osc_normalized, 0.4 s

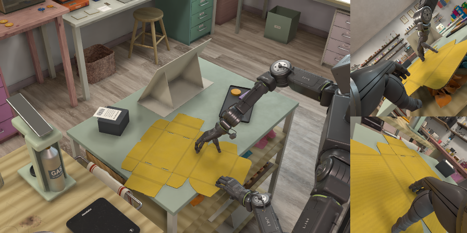R 561 -66 815, -3 8 -100, 92 40 0, 81, tips 13 -10 103, 18 89 104, 3 90 105, -11 90 102, -24 88 86. L 416 135 836, 49 -30 -82, -72 39 -58, 60, tips 13 -3 104, 18 -75 105, 3 -76 105, -10 -76 102, -22 -76 91. Base. Camera 220 1168 2027, 30 -72 -62, -92 -39 1

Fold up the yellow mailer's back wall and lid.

[0.000, 0.000, 0.000, 0.000, 0.000, 0.000, -1.00, 0.000, 0.000, 0.000, 0.000, 0.000, 0.000, 0.000, 0.000, 0.000, 0.000, 0.000, 0.000, 0.000, 0.000, 0.000, 0.000, 0.000, 0.000, 0.000, 0.000, 0.000, -0.48, 0.000, 0.000, 0.000, 0.000, 0.000, 0.000, 0.000, 0.000, 0.000, 0.000, 0.000, 0.000, 0.000, 0.000, 0.000, 0.000, 0.000, 0.000]
